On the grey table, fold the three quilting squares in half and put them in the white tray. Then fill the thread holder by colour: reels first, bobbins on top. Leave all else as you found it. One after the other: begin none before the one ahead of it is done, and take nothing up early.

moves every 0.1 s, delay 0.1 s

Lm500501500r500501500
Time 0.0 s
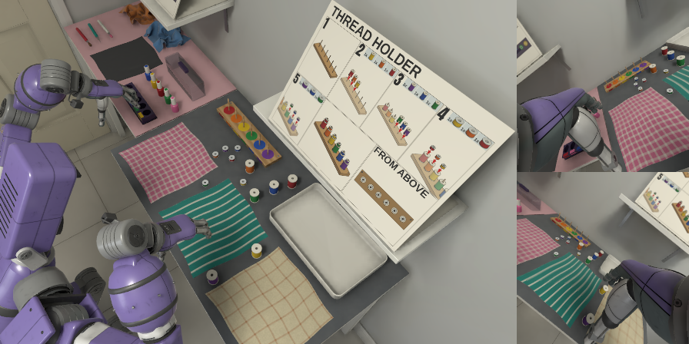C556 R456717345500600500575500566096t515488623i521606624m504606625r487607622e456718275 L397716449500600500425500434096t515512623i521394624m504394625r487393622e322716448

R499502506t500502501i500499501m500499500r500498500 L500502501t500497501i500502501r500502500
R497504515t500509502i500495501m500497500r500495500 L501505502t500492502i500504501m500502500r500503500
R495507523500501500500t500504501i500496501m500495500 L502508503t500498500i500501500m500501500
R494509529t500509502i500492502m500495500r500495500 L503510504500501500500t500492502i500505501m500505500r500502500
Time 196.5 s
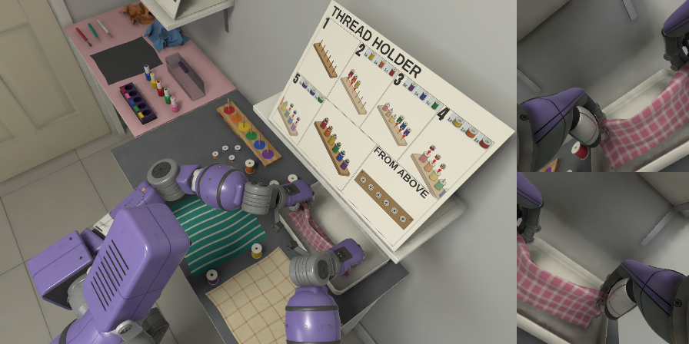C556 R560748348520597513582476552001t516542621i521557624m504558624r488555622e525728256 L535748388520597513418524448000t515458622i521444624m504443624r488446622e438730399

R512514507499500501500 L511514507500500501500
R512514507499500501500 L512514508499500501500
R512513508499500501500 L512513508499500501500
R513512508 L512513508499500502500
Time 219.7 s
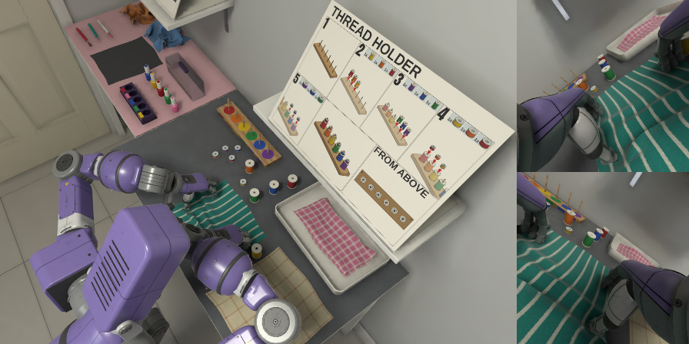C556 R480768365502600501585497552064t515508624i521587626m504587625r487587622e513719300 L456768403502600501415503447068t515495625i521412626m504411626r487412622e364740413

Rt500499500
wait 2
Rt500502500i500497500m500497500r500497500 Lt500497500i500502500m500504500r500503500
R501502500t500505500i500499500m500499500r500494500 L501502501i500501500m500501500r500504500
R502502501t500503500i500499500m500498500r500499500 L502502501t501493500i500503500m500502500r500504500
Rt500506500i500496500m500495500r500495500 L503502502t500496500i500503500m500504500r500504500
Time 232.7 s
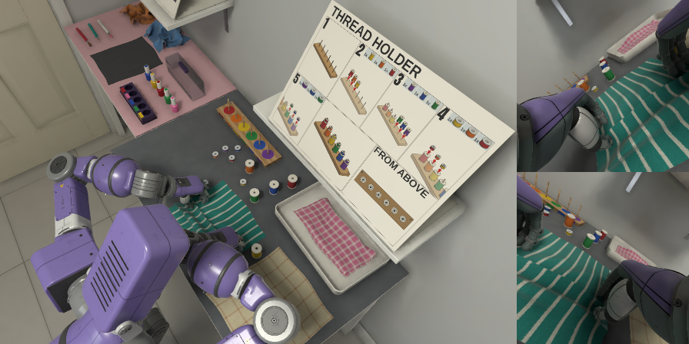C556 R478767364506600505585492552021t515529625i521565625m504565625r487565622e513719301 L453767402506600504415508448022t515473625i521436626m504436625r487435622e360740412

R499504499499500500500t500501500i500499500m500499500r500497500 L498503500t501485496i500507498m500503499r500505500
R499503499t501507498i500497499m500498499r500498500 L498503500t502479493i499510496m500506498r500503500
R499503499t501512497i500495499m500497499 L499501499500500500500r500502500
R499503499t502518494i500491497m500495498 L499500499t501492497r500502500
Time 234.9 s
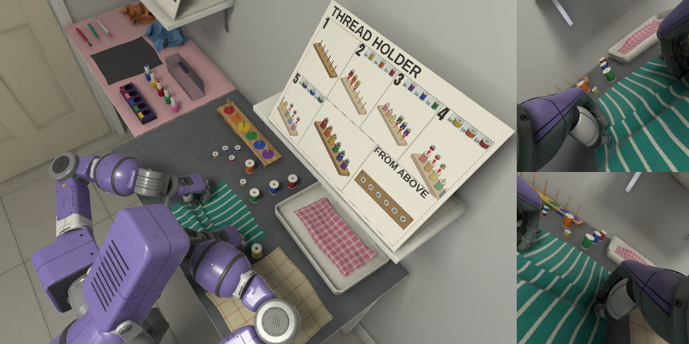C556 R480768365507600505585492552013t515533624i521560625m504561625r487561622e513719300 L455768403507600504415508448009t515466624i521442625m504442625r487447622e361741413

Rt499489502m500503500 Lt500501500i500498500m500498500r500495500
R498503499t499485501i500506500m500506500r500506500 L499502499t500507500i500492500m500492500r500489500
Rt499486501i500502500m500502500r500502500 L498502499t500503500i500497500m500497500r500492500
R497502498t499480501i500506500m500506500r500506500 L497502498t500509500i500493500m500493500r500490500
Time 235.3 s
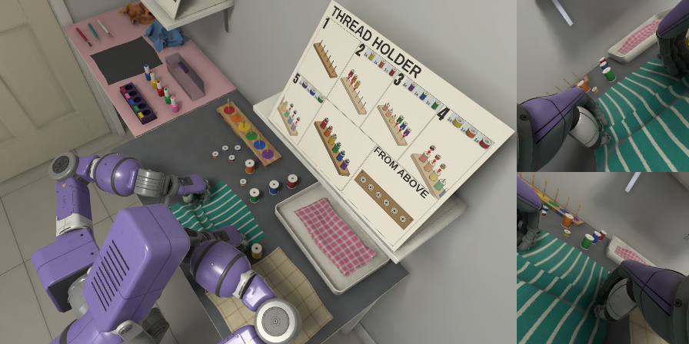C556 R480768365507600505585492552021t515531624i521566625m504566625r487567622e513719300 L455768403507600504415508448015t515467623i521437625m504437625r487439622e361741412

R496502498t499483501i500502500m500502500r500502500 L497501498t500508501i500497500m500498500r500496500
R496503498499500500500t499479500i500507500m500507500r500507500 L497501498t500515501i500492500m500492500r500492500
R497503498t499484500i500503500m500502500r500503500 L497501498500500501500t500511501i500498500m500497500r500497500
R497503498t500480500i500507500m500506500r500506500 L497501498t500516501i500494500m500493500r500493500
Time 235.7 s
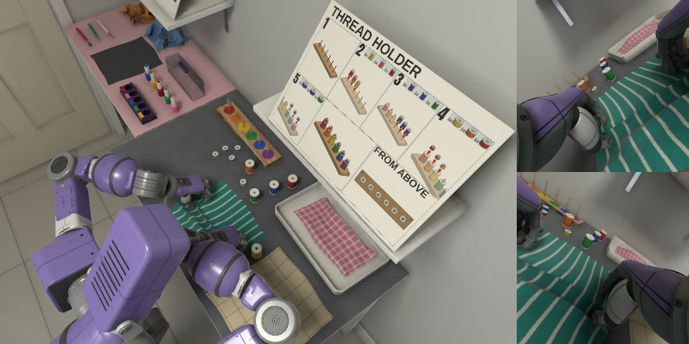C556 R479767364507600504585492552036t515520624i521571625m504572625r487573622e513719301 L454768402507600504415508448028t515474623i521431625m504431625r487431622e360741412

R496503498i500504500 L497502498i500497500m500497500r500497500
R496503498t500481500i500506500m500506500r500505499 L496502498t500517500i500492500m500493500r500493500
R496503498t500482499i500505500m500505500r500505499 L496502498t500512500i500497500m500497500r500497500
R496503497r500504500 L496502498t500517500i500493500m500493500r500493500
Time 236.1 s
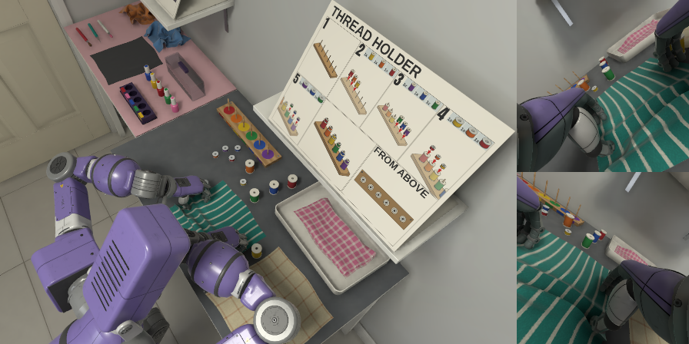C556 R479767364507600504585492552051t515512624i521578625m504578625r487578622e513719301 L453767402506600504415508448044t515484624i521424625m504425625r487424622e360740412

R496503497t500486499i500503500m500503500r500503500 L497502498i500496500m500496500r500496500
R496503498 L497502498t499515499i500494500m500495500r500494500
R496503499500499501500t500491500i500499500m500499500r500499500 L497502498m500496500
Rt500504501i500494499m500496499r500493500 L497502498
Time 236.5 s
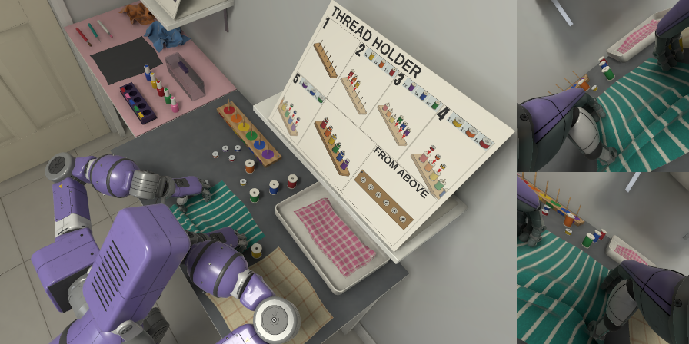C556 R478767363506600504585492552061t515505624i521581625m504581625r487582621e513718301 L452767401506600504415507448060t515494624i521418625m504419625r487418622e359740412

R497503499t501503501i500501500m500502500r500502500 L497502498t500506500
R498503499500500499500t501503500m500503500 Lt500503500
R499503499t501500500i500500501m500500501r500504500 Lt500501501
Rt501504500i500502500m500501500r500502500 Lt500500501
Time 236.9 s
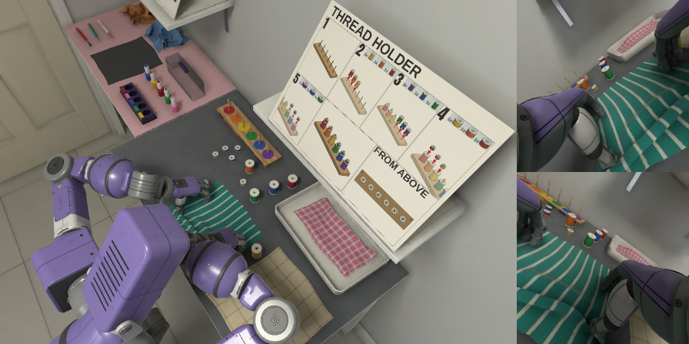C556 R477767363505600504585493552059t514508624i521581625m504582625r487582621e513719301 L451767401506600504415507448065t515496624i522417625m504417625r487417622e358740411

Lt500499500
R500501500t501504500 L499501500499500500500t500498500
R501499501499500500500t501504500 L500499500499500501500t500498500
R501497501t501504500 L501497500t500497500
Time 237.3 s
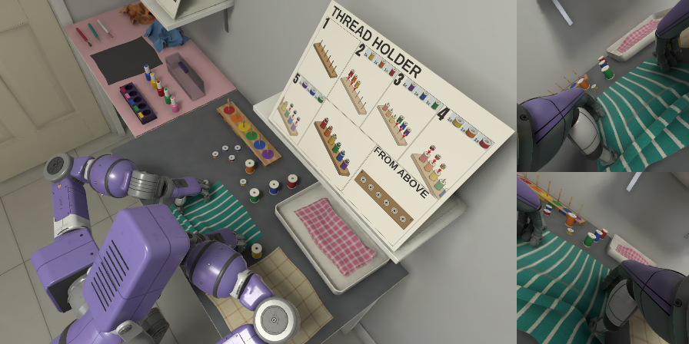C556 R477767363505600504585494552058t515510624i521583625m504583625r487583621e513719301 L451767401506600503415506447063t515494624i522417625m504417625r487417622e358740411

R501496501500500501500t500503500i500499500r500498500 L501496500i499501500m500502500r500501500
R501498501500500501500t499500500m500499500r500499500 L501497501500500501500t500498500i499502500m500501500r500503500
R502500501t499502500i500497500m500497500r500497500 L502499501t500492500i500505500m500503500r500507500
R503501501t500503500i500498500m500499500r500495500 L503501502t500494500i500503500m500503500r500502500
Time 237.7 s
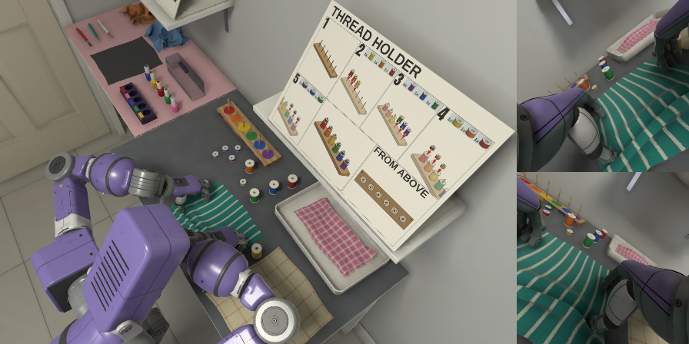C556 R477766363504600503585495552054t515513624i521582625m504582625r487582622e513718301 L451766401504600503415505447059t515492624i521419625m504418625r487419622e360740412

R503500502t501509500i500496500m500498500r500495500 L503501502499500500500t500495500i500504500m500505500r500503500
R503501502t500503500i500496500m500495500 L503501502t500496500m500504500
R502501501t500505500i500496500m500497500 L503501502t500496500i500503500m500501500
Rt499499500i500498500 Lt500499500i500501500m500501500
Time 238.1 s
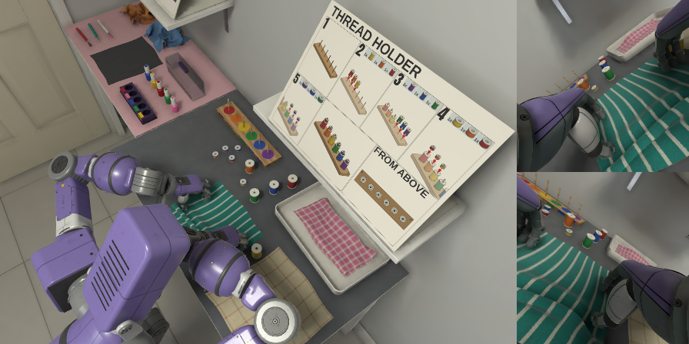C556 R479766364504600503585495552044t515519624i521577625m504578625r487577622e513718301 L453766402504600502415504447047t515484624i521423625m504423625r487423622e361740412

Rm500499500 L501500500t500497500i500502500m500502500
Rt500498500 Lt500490498i500505499m500504499r500506500
Lt500499500i500499500m500501500r500501500
Li500498500m500499500r500499500
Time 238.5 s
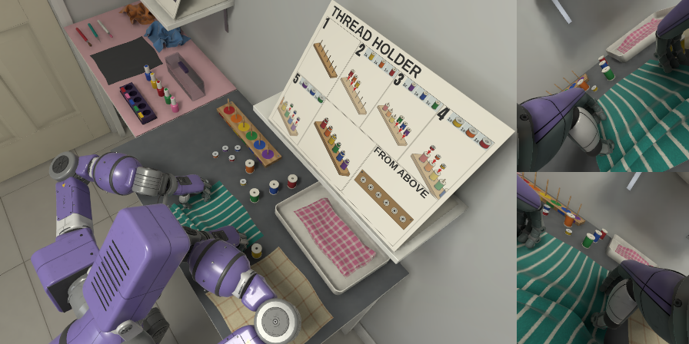C556 R479766364504600503585495552043t515518624i521576625m504577625r487577622e513719300 L453766402504600502415504447037t515478623i521427625m504425625r487426622e362740413

Lt500505501i500497501
L499500500
L499500501
hold
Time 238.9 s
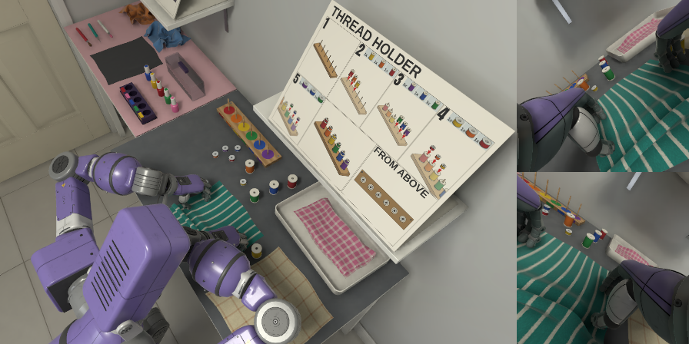C556 R479766364504600503585495552044t515518624i521576625m504576625r487577622e513719300 L453766402504600502415505447044t515482624i521424626m504424625r487424622e361740413

hold
hold
R504500503500500499500t500498500i500502500m500502500r500502500 L502500501501500499500t500502500i500498500m500498500r500498500
R508500505501500498500t500497500i500503500m500503500 L505500503502500498500
R509500505502500498500 L506500503502500498500t500503500i500498500m500498500r500497500
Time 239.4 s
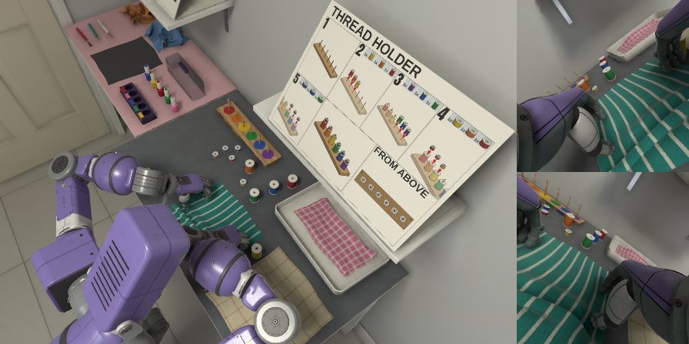C556 R480766365505600503585494552045t515517624i521577625m504577625r487578622e513719300 L453766402505600503415506447046t515483624i521423626m504423625r487422622e361740412

R508500504501500498500m500501500 L505500503501500498500
R504501503 L502501501
R501502502 L500503501
R500504500501500500500 L500504500
